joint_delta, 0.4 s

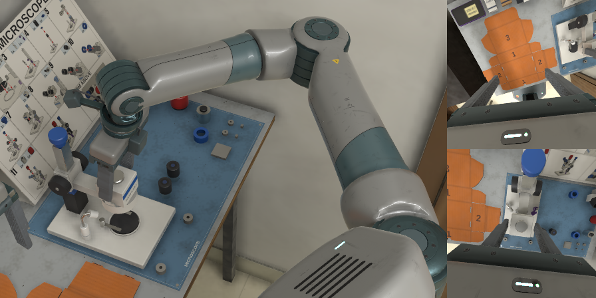R joints 87 51 -83 110 82 -88 49, 616 -273 972, 18 3 -98, 18 -98 0, 72. L joints 98 18 -78 94 -82 104 -102, 589 32 1092, 0 0 -100, 0 -100 0, 128. Torso joints 691. Base. Camera 31 258 1969, 35 -54 -77, -84 -55 0

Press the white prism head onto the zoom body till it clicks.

R539534516439523496405500 L501499500499501501500500 T499 B500500500
